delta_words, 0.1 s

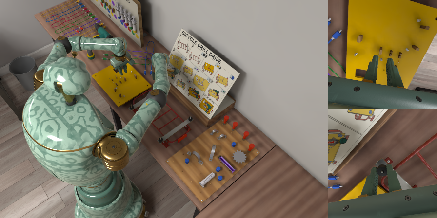R -22 1259 1014, 0 100 0, 14 0 -99, 20. L -240 1239 1106, 0 100 0, -78 0 -63, 18. Base. Camera 1349, 0 83 56, 100 0 0

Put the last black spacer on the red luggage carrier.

R down 6 tipaway 0 close 8 L right 0 B500500500
